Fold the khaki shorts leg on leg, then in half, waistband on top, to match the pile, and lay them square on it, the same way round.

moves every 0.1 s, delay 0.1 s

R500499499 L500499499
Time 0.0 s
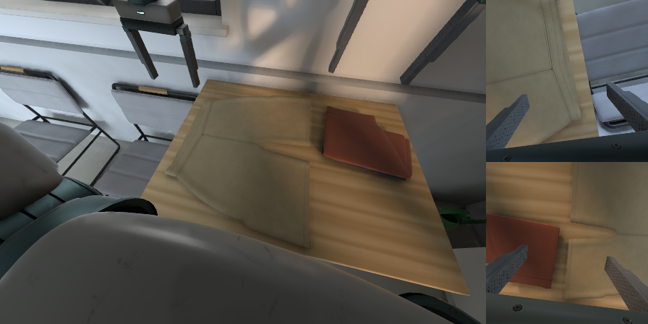C559 R564547332500600500405500531128e629493279 L450571364500600500405500530128e385480314

B496501500
B487503500
R500499497 B474506500
B461510500
B450513500
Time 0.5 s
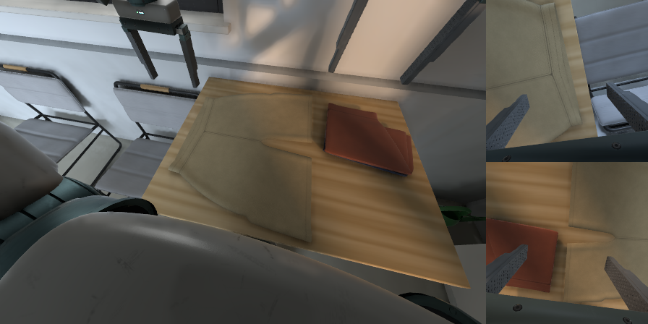C560 R564548331500600499405500530128e629493279 L450571363500600499405500530128e385480314

B442514500
B438515500
B436516500
B438516500
B442514500
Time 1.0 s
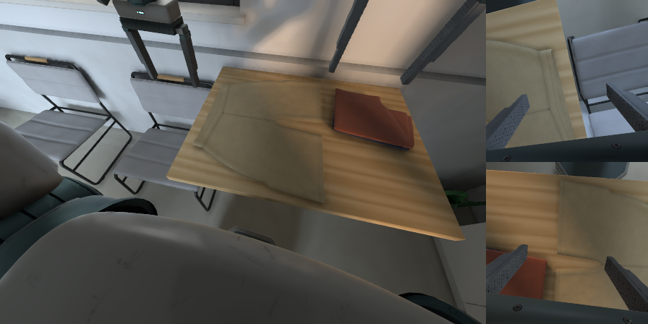C559 R564547332500600500405500530128e629493279 L450571364500600500405500530128e385480315

B449512500
B458510500
B470508500
B484504500
hold
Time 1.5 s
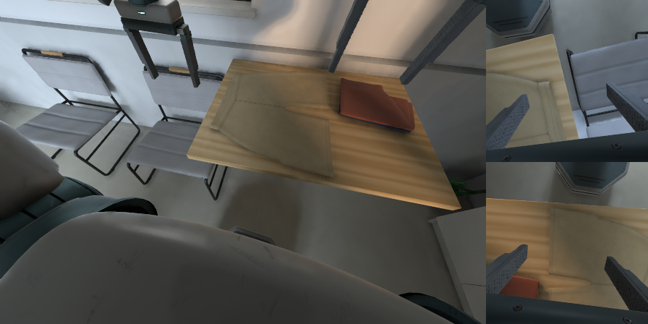C559 R565547333500600500405500530128e630493281 L450571365500600500405500530128e386480317

hold
L502499499
hold
hold
hold
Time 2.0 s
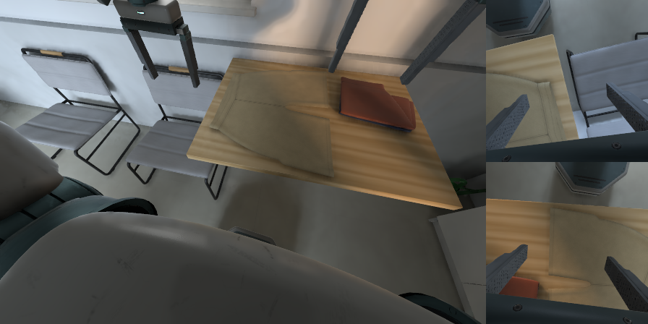C559 R564547332500600500405500531128e629493279 L450571364500600500405500530128e385480314

hold
hold
hold
hold
hold
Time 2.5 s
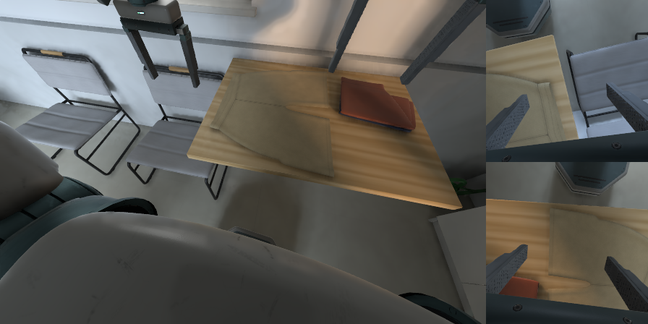C559 R564547332500600500405500530128e629493279 L450571364500600500405500530128e385480314

hold
L499499500
L498500502501500499500
L496501503502500498500
L494501505504500497500e492503495
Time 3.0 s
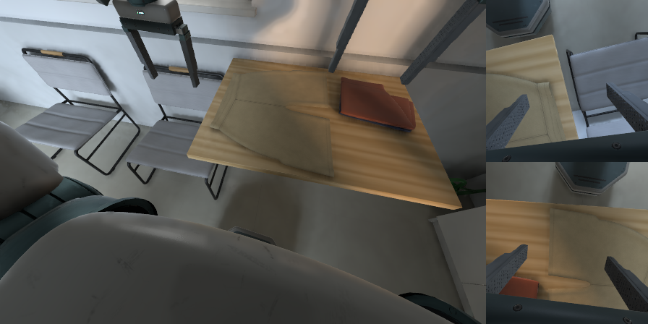C559 R564547332500600500405500530128e629493279 L449571365501600501405501530128e384481314

L491502507505500497500e491503493
L489502509506500496500e489503491
L487503511507501496500e485507491
L486504512508501495500e482509489
L485505514509501494500e480511488
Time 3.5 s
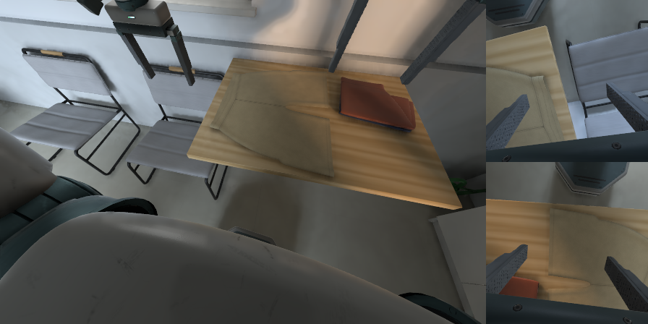C559 R564547332500600500405500530128e629493279 L445573369506600508405503531128e379482311

L484506514510501493500e478513486
L484506515511502492500e476516484
L484507515512503492500e474519483
L485509515512504492500e473522483
L487510514513504491500e473524483
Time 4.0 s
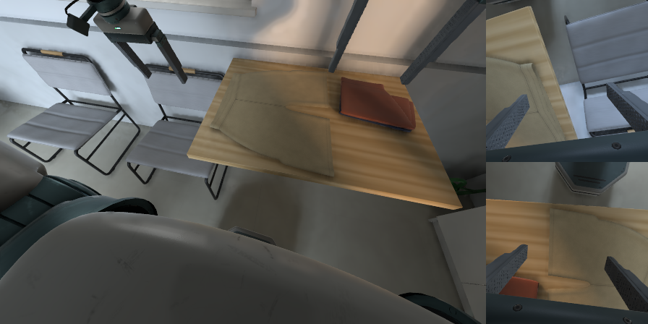C559 R564547332500600500405500530128e629493279 L438576376519595524407510535128e366490302

L490511513514505490500e472528483
L494510512515506489500e472532483
L499511511516508489500e473536484
L504510510517509488500e474539485
L510510509518510488500e476542487
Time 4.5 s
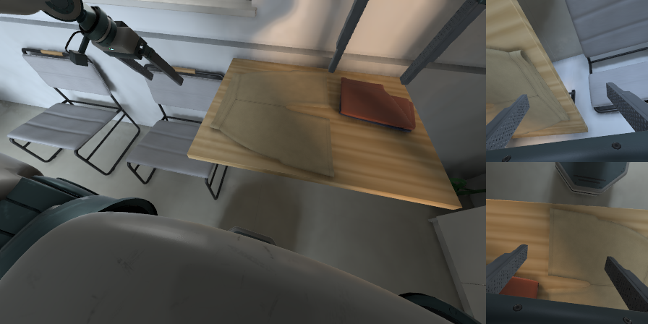C559 R564547332500600500405500530128e630493279 L435581382535585539412515545128e356501296

L516507508520511488500e478546490
L522503507521512488500e480548492
L527497506524514489500e483549494
L530490507527516490500e487549498
L531483507531517493500e490548500
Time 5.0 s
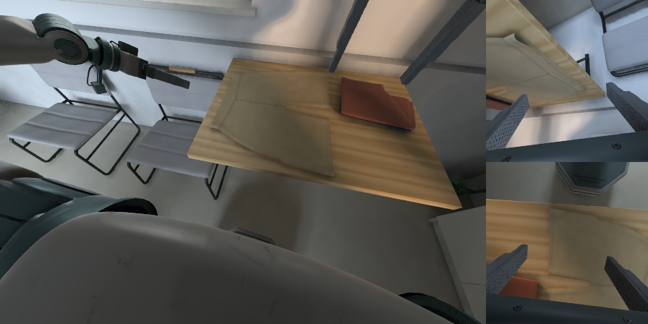C559 R564547332500600500405500530128e630493279 L445583386559560554427511567128e346524291

L532476508534517495500e493546503
L532469508538518498500e496545506
L531463507542518501500e499543509
L530457505546517504500
L530455501549516506500
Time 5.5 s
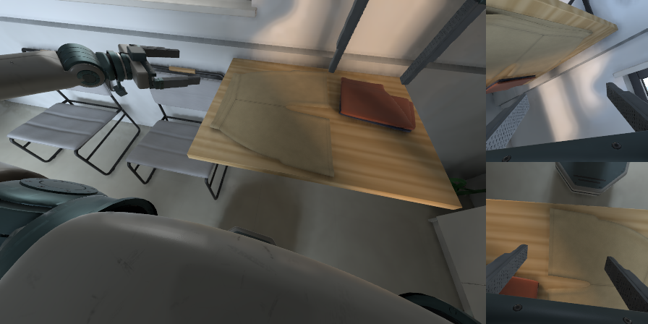C559 R564547332500600500405500530128e630493279 L458570389576525560447469579128e344541292

L532454495551516507500
L533455489552516508500
L535457482553516508500e509528521
L537460475554515509500e511522523
L540465467556516509500e513519526
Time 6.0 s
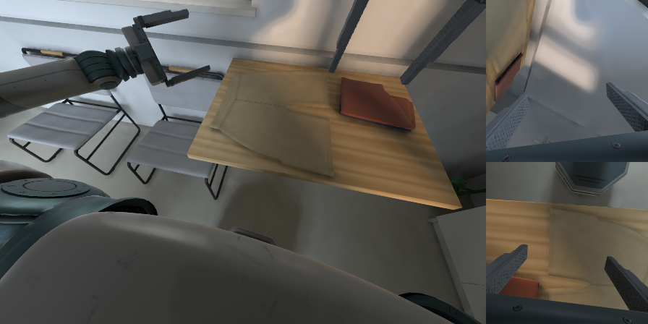C559 R564547332500600500405500530128e630493279 L470553386587495549468419549128e346551297

L542470460557516509500e515517528
L541478455556516508500e517516529
L540485451555517508500e518512530
L538493448555517508500e519509530
L536501446555518508500e520504531
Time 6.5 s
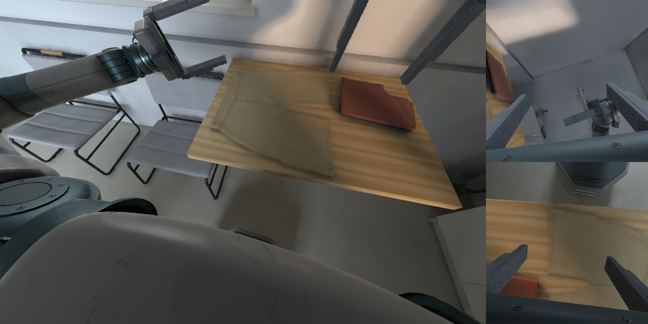C559 R564547332500600500405500530128e630493279 L489543367597479511484406469128e353559311

L533509446555519507500e520500531
L530516447554520507500e522496532
L525524450553521507500e522493531
L520530454552522507500e524491531
L515536459551523507500e524487530
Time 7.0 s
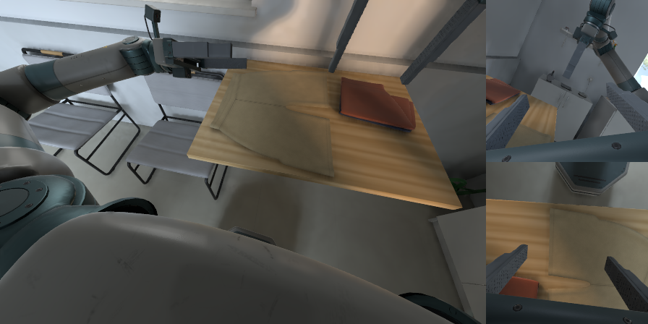C559 R564547332500600500405500530128e629493279 L501550345596497471473454415128e362557323

L510540466549523507500e525483529
L504543473547524508500e524480527
L499545481545524509500e522479524
L494545488543525510500e522477523
L490544496541525510500e523475521
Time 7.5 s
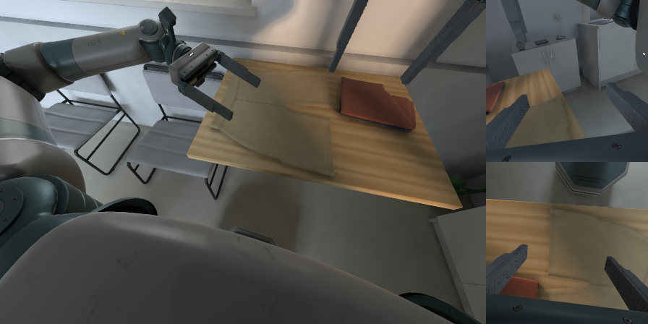C559 R564547332500600500405500530128e629493279 L502569335579535450444511418128e371549333

L485542503539525511500e522473519
L482538510537524511500e520473516
L479534516535523512500e520471514
L477529521532522513500e518472512
L475525525530522514500e518472511
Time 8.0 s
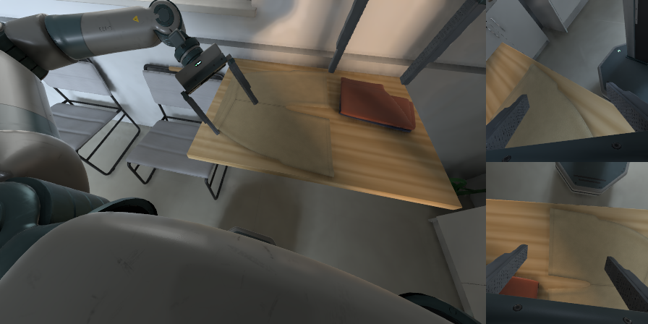C559 R564547332500600500405500530128e629493279 L494585339554572455417535457128e378538340

L474520528528521514500e519473510
L474515530525519514500e515474507
L474510530523517514500e515476506
L474505530521516514500e515476505
L476502529519515513500e514477504
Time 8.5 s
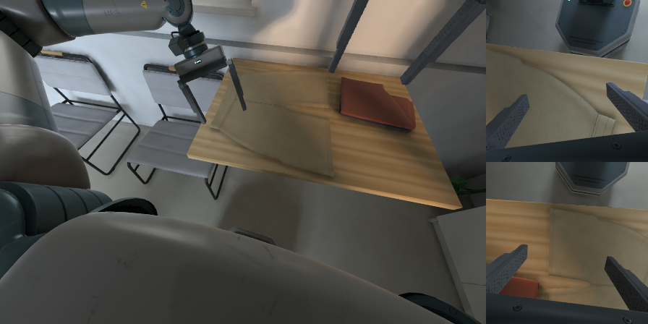C559 R564547332500600500405500530128e629493279 L484592351529591472404528491128e383530342

L477499528517513512500e511479502
L479497526515511512500e510481502
L481495523513510511500e510483502
L484494520511509510500e510485502
L486494517509507508500e508488501
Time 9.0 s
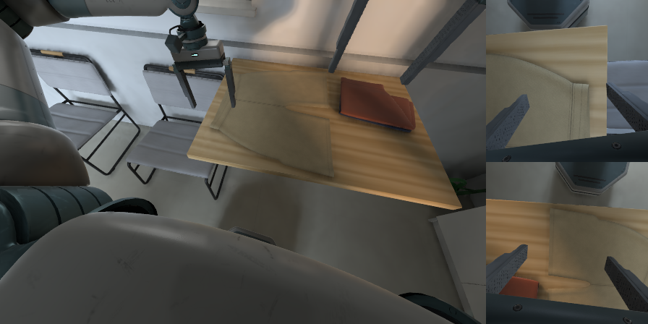C559 R564548332500600500405500530128e629493279 L474591363508599492402509515128e388520342

L488494514507506507500e505490500
L490495511506504505500
L493496507504503504500
hold
L499498501
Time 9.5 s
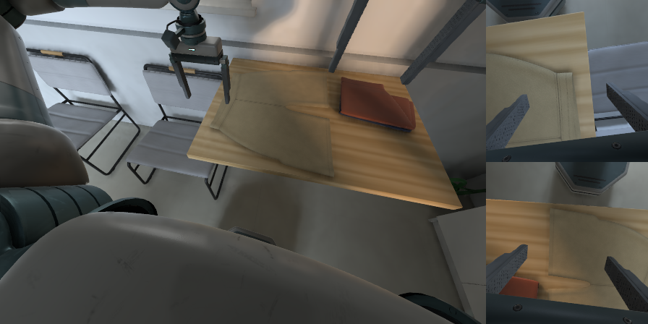C559 R564547332500600500405500530128e629493279 L470589368500600499402501522128e389516342

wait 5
L501498498
L501498497
hold
hold
hold
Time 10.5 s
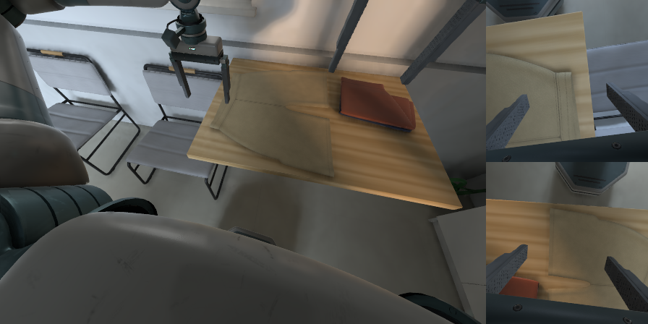C559 R564547332500600500405500530128e629493279 L470589368500600500402500522128e389516342

R501503498500500500491 L500500499501500500491
R502507496500499500483 L500501499501500500483
R504514493 L500504499
R505520491500498500491 L500506499500500500491
R507528488500498500500 L500509499
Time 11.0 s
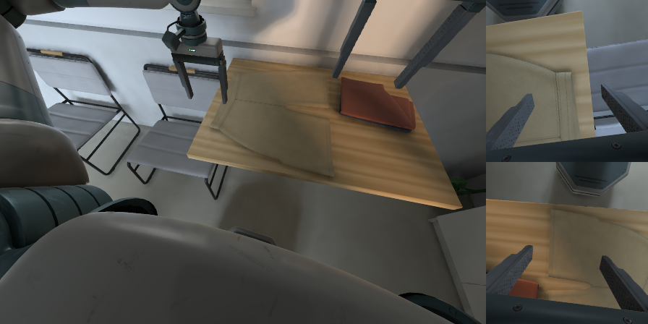C559 R565550331500600500405500530102e630494279 L470590368500600500402500522101e389516342

R508534487500497500491 L501511499500500500491
R509540485500497500500e517520495 L501514499
R509544484500496500492e517522495 L501515498500500500492
R510547483500496500500e518524494 L501517499
R509549483500496500491e518528496 L500517499500500500491
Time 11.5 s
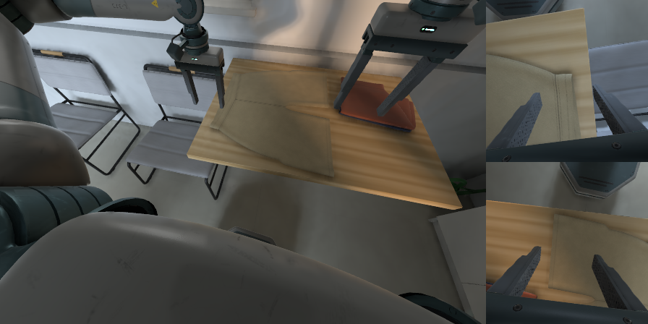C559 R568566325500600500403501525085e637501277 L471596368500600500402500522085e389519343

R509550484500496500500e517529497 L500519499
R508552485500495501491e515530498 L500519499500500500491
R508552486500495500500 L501519499501500500500
R507550488501495500491 L501519499501500500492
R506548490501495500500 L501519499
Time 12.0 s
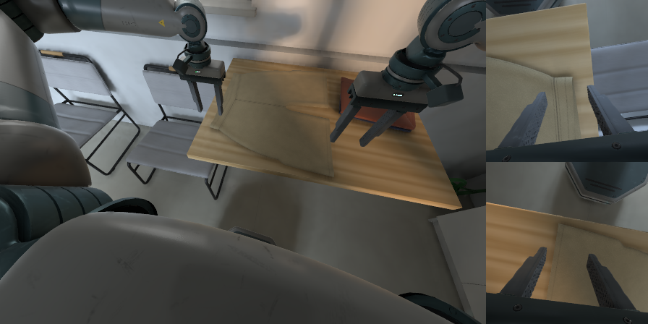C559 R572589319500600500402500519058e643513275 L471604368500600500402500522058e390523344

R505546491500495500497 L500519499500500500496
R504544493500496500500e507526502 L500518499
R503540494500496500500e504523503 L500517499
R502536495e503520503 L501515499e504505503
R501531496500497500500e502519504 L500514499
